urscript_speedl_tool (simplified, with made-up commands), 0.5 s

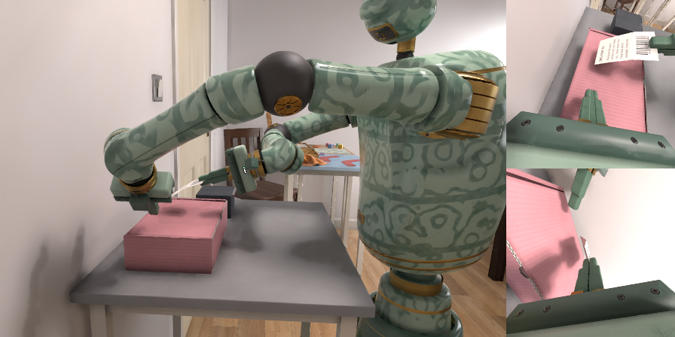R -116 203 851, -95 31 3, -31 -95 2, 0. L -214 245 741, -1 70 71, 100 1 1, 0. Base. Camera 369, 0 20 98, 100 -2 0

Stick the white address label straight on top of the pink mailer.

right: speedl(in_tool([0.036, -0.058, 0.029, 0.05, 0.01, 0.00]), a=5)
right: rq_move(255)
left: speedl(in_tool([0.001, 0.000, 0.002, 0.00, 0.00, 0.00]), a=5)
left: rq_move(255)
set_base([0.000, 0.000, 0.000])
